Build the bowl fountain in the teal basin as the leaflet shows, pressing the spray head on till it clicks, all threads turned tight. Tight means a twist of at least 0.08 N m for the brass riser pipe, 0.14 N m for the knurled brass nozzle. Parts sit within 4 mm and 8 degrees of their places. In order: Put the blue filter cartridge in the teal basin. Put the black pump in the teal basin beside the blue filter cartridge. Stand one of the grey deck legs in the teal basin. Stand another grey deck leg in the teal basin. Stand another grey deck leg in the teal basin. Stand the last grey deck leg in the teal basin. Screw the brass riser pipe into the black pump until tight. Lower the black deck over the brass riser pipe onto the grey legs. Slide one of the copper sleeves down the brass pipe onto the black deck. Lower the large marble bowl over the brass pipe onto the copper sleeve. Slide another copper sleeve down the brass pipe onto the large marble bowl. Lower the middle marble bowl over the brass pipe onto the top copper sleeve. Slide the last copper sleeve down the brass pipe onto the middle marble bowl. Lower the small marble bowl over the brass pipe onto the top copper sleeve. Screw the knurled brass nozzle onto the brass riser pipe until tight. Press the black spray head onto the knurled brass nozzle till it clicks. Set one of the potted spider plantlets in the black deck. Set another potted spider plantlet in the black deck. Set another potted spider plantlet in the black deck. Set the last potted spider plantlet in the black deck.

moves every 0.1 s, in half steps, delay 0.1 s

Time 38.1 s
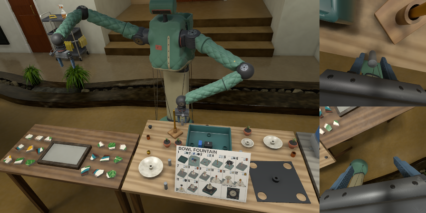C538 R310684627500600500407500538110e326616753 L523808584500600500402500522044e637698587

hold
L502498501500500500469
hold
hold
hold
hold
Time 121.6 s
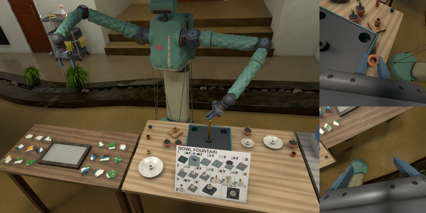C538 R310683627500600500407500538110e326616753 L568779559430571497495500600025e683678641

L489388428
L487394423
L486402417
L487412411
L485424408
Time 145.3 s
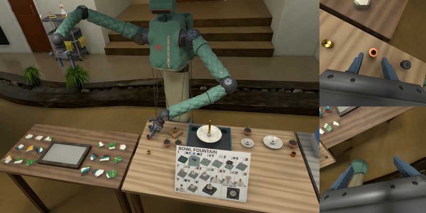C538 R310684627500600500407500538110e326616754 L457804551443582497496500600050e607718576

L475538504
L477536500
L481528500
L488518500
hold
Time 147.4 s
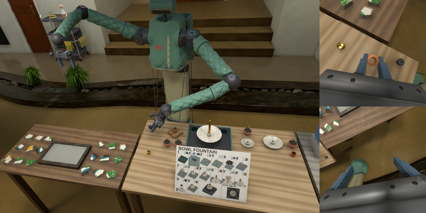C538 R310683627500600500407500538110e326616754 L463787547443582497496501600027e612710576

L598420472
L601426471
L602432472
L607434468
L607438468e564464540
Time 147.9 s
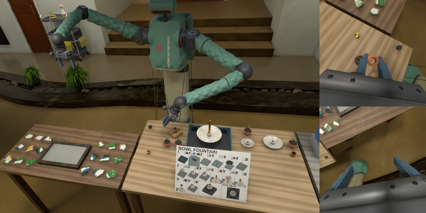C538 R310684627500600500407500538110e326616754 L489768539443582497496500600027e634698585

L610440467
L612444468
L613446469
L613450469
L613454467
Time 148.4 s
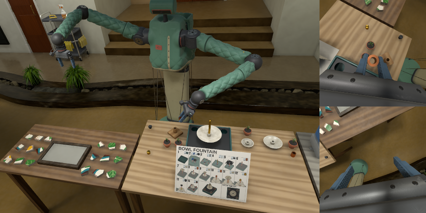C538 R310683627500600500407500538110e326616754 L517754531443582497496500600027e653689599

L615456466e538474538
L614458468e537480540
L612460468e529484533
L608466471
L590472474
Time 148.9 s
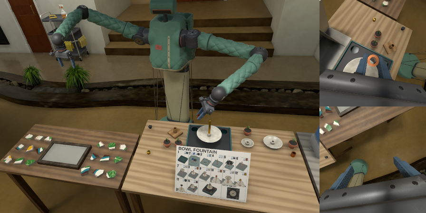C538 R310683627500600500407500538110e326616753 L547743522443582497496500600027e666683612

L572480480
L549488487
L532490493
L513494498
hold
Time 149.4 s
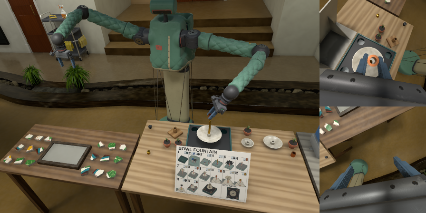C538 R310683627500600500407500538110e326616753 L562740517443582497496500600027e671681619

hold
hold
L501496503
L501496503
L498496503
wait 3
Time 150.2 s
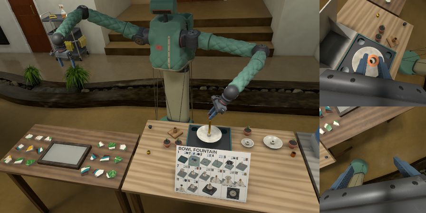C538 R310683627500600500407500538110e326616753 L562740517443582497496500600027e671681619

L501506503
L503516502
L503518502
L502514501
L499514502
L499514502
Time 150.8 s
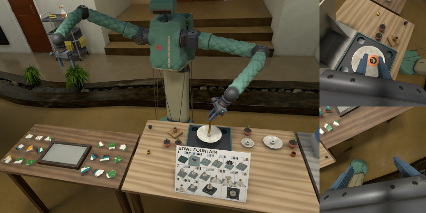C538 R310683627500600500407500538110e326616753 L562744517443582498496500600027e671682619

L501516503
L501518503
L501522503
L499528502
L499542502
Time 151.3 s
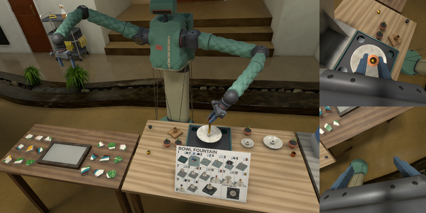C538 R310683627500600500407500538110e326616753 L562749517443582498496500600027e670683618

L501554503
L501562503
L501566503e483514478
L501556503
L501544503
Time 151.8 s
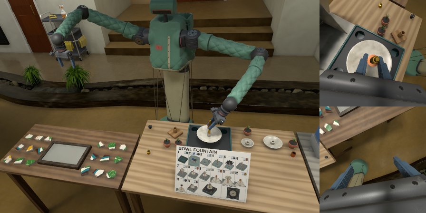C538 R310683627500600500407500538110e326616753 L562764517443582498496500600027e668686616

L501532503
L501522503
L499514502
L499510502
L501504503
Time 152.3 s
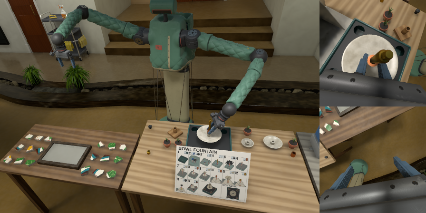C538 R310683627500600500407500538110e326616753 L562773517443582497496500600027e667688614

hold
hold
L501498503500500500515
hold
hold
hold
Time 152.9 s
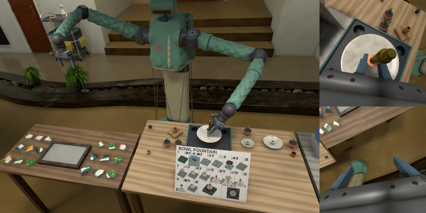C538 R310683627500600500407500538110e326616753 L562774517443582497496500600030e667688614

hold
hold
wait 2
L512480503
L526460504
L546438504
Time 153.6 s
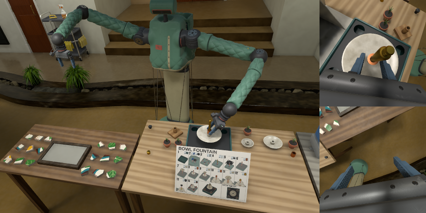C538 R310683627500600500407500538110e326616753 L564772517443582497496500600042e667688615

L564428505500500500506
L592442505
L612466503
L626494502
L627514501
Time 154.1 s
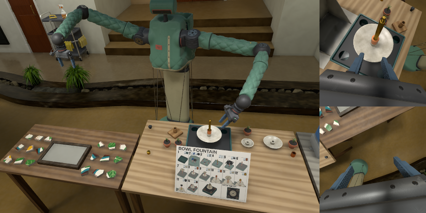C538 R310683627500600500407500538110e326616753 L586760518443582497496500600048e675682626

L629528502
L626536502
L628540504
L624544503
L621546504
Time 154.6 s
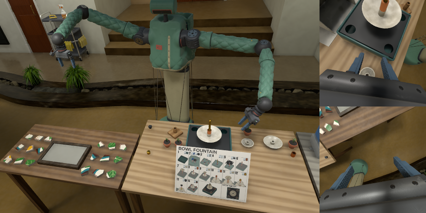C538 R310683627500600500407500538110e326616753 L620769517442582498496500600048e680680634

L619548503
L620552501
L617556502
L616558504
L615560503e476528458
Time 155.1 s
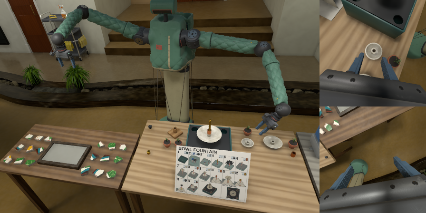C538 R310683627500600500407500538110e326616753 L652783517442582498496500600048e679682633

L612560503e470538452
L605558499e463548448
L593556504
L571544502
L547530502
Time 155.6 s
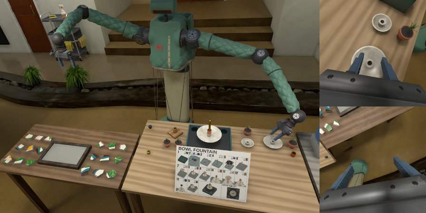C538 R310683627500600500407500538110e326616753 L679799517442581497496500600048e673691624

L527518505
L511506504
hold
hold
hold
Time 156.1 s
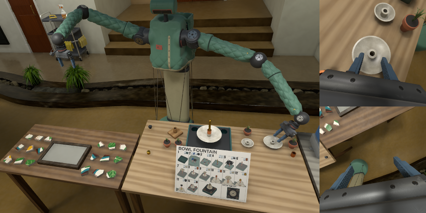C538 R310683627500600500407500538110e326616753 L684803517443582497496500600048e670697620

hold
hold
L499496502
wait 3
L488508500
L479520499
L474528501
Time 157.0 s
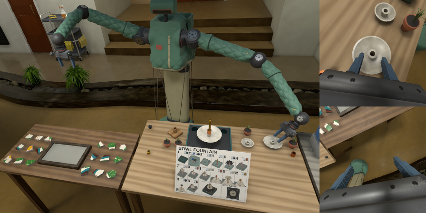C538 R310683627500600500407500538110e326616753 L684804517443582497496500600048e669697619

L477526503
L480520502
L486512504
L494504503
L496498502
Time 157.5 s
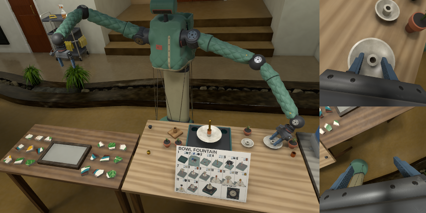C538 R310683627500600500407500538110e326616753 L679811517443582497496500600048e668700618

hold
L498494503500500500474
hold
hold
hold
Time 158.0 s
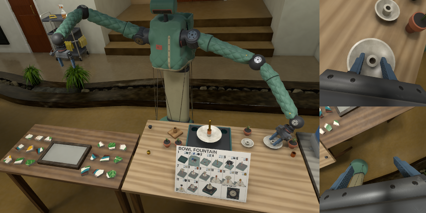C538 R310683627500600500407500538110e326616753 L678811517443582497496500600033e668700618

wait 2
L499496502
L499492502500500500490
L498476503
L495450501
L485418503
L469394505
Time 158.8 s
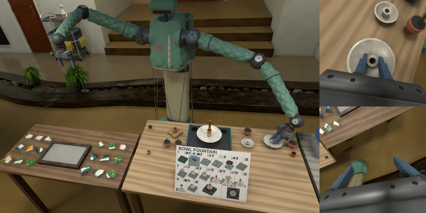C538 R311683627500600500407500538110e326616753 L678807516443582498496500600029e670697620

L451382504
L433380503
L420388502
L414396500
L407402501
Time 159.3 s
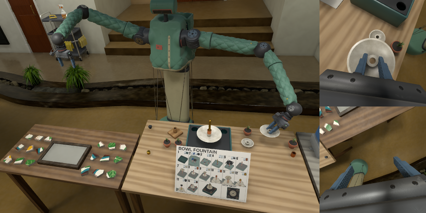C538 R310683627500600500407500538110e326616753 L664780517443582497496500600029e679682633

L404408501
L400414501
L394416503
L391422503
L385426502
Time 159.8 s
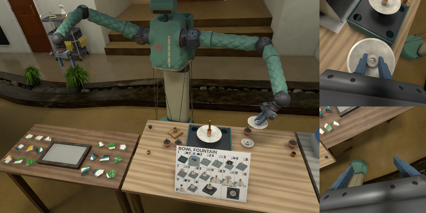C538 R310683627500600500407500538110e326616753 L639757517443582498496500600029e683676640

L382436503
L381442502
L381448502
L378452502
L375460503
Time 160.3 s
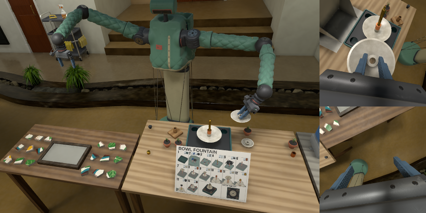C538 R310683627500600500407500538110e326616753 L608742517443582498496500600029e681676636

Re500498484 L372466504e470512445
L372476504
L368482503
L384496504
L419508503
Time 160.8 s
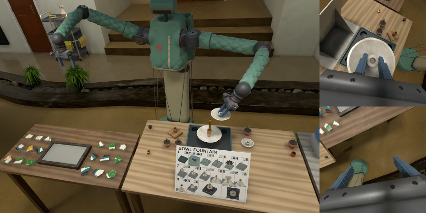C538 R310683627500600500407500538110e326616753 L575735517443582498496500600029e675679625

L444508504
L467504504
L486498504
hold
L499496502
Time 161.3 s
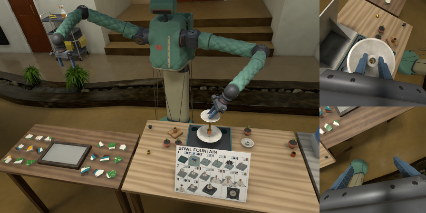C538 R310683627500600500407500538110e326616754 L562738517443582498496500600029e671681619

hold
hold
hold
L502504504
L505512503
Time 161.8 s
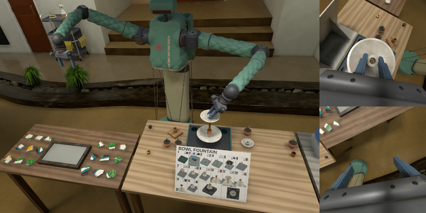C538 R310683627500600500407500538110e326616753 L562738517443582498496500600029e670682618

L505516503
L502514504
L501514503
L499514502
L499516502
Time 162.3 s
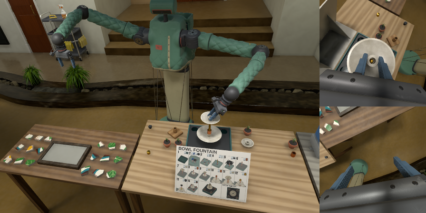C538 R310683627500600500407500538110e326616753 L562742517443582498496500600029e671682619

L501518503
L501522503
L501530503
L501542503
L501550503
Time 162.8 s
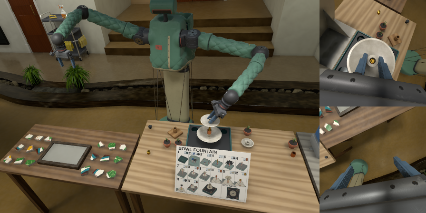C538 R310683627500600500407500538110e326616753 L562749517443582498496500600029e670684618

L501548503
L501542503
L499530502
L500522504
L501514503
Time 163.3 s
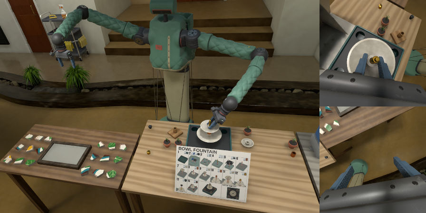C538 R310683627500600500407500538110e326616753 L562761517443582498496500600029e669687617

L501508503
L499502502
hold
hold
hold
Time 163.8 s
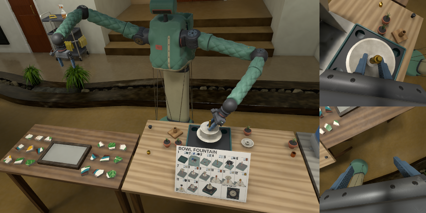C538 R310683627500600500407500538110e326616753 L562765517443582498496500600029e668687616

hold
hold
L501496505
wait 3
L499496502500500500515
hold
hold
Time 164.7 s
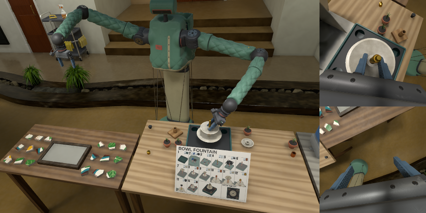C538 R310683627500600500407500538110e326616753 L562765517443582498496500600029e668687616

hold
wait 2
L512482503
L526464504500498500500
L546448501498492499500
L565444496499484497506
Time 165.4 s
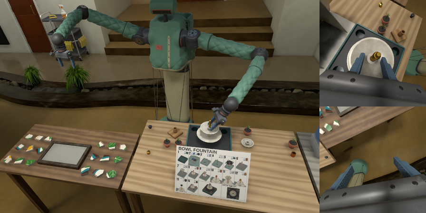C538 R310683627500600500407500538110e326616753 L565761517443582498495500600044e670686618

L590460488500470496500
L614480479501456494500
L622504474503448495500
L629518470504440493500
L625530469504432493500
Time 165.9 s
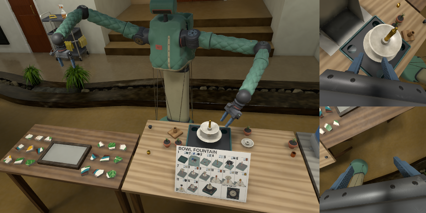C538 R310683627500600500407500538110e326616753 L589754513449584482465500594050e678680631

L624534471503428490500
L618536472505428491500
L616538473507426492500
L612538475508426495500
L610540479508426495500
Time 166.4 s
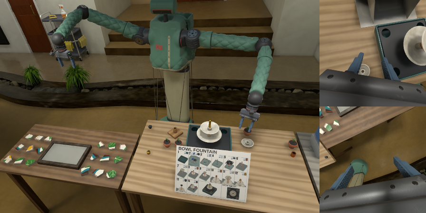C538 R310683627500600500407500538110e326616753 L622764504474588461416499555050e682677638

L609542481508426495500
L606542481509428496500
L604542480510428499500
L606546481510426499500e476526454
L610550483509424501500e472528449
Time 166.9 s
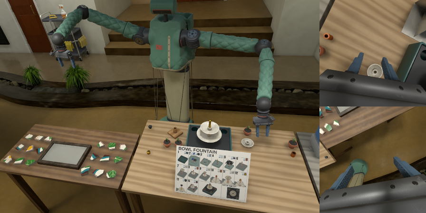C538 R310683627500600500407500538110e326616753 L650776498502592461400499493050e680680635

L608550482509428501500e466530440
L611554482510430503500
L608554482507432504500
L607558484507438504500
L597556485505448503500
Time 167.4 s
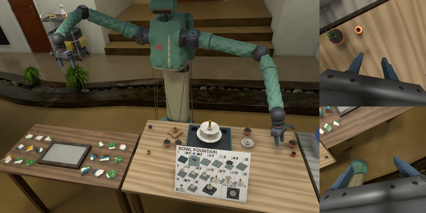C538 R310683627500600500407500538110e326616753 L680791493520595477425499433050e673687622

L580548487503460502500
L566542490502468501500
L542526495500482500500
L524514498500490500500
L511504502
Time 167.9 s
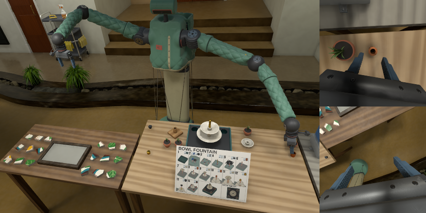C538 R310683627500600500407500538110e326616753 L700803489523597487452500412050e662698610

hold
hold
hold
hold
hold
L497496501
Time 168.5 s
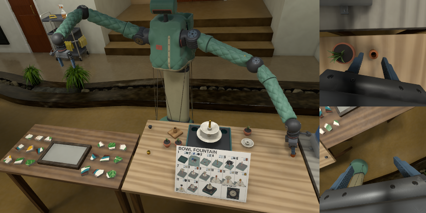C538 R310683627500600500407500538110e326616753 L702805489523597488454500411050e660700608

L497494501
hold
hold
hold
L500510500
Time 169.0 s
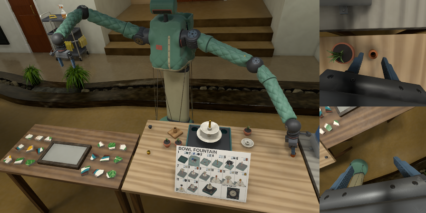C538 R310683627500600500407500538110e326616753 L701804489523597488454500411050e660700608

L504526498
L504534498
L507532500
L505524499
L504514500
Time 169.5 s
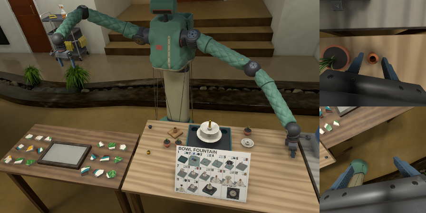C538 R310683627500600500407500538110e326616753 L703812488523597488454500411050e655705605

L501504503
hold
hold
L498494503500500500469
hold
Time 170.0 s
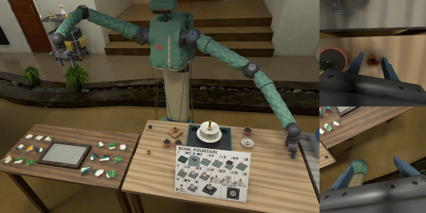C538 R310683627500600500407500538110e326616754 L703814488523597488454500411050e653707603

hold
hold
hold
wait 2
L498494503500498500490
hold
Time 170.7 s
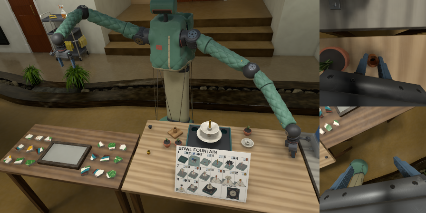C538 R310683627500600500407500538110e326616754 L703814487523597488454500411027e653708603

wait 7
L498492503
hold
hold
hold
L497474505
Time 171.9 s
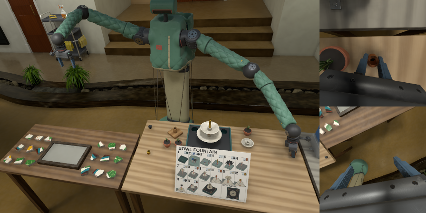C538 R310683627500600500407500538110e326616754 L703814487523597488454500411027e653707603

L494448506
L479418508500502500500
L455402513500506500500
L430394517500508500500
L412400520499510502500
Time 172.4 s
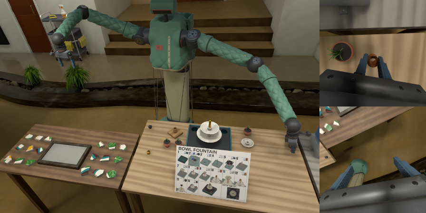C538 R311683627500600500407500538110e326616754 L699800488523596488453500412027e662697610

L396410522501512503500
L392418525502512501500
L389428523502512501500
L385430522500514500500
L384434524500514500500
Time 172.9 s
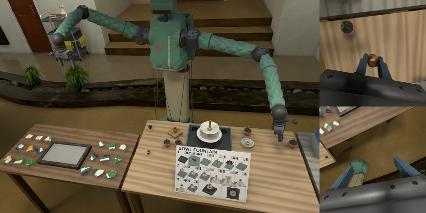C538 R310683627500600500407500538110e326616753 L673778494522596485444500417027e673685622

L380436527502514501500
L382442528502514501500e499488495
L377444527502516501500
L374444525502516501500
L375450526502516501500
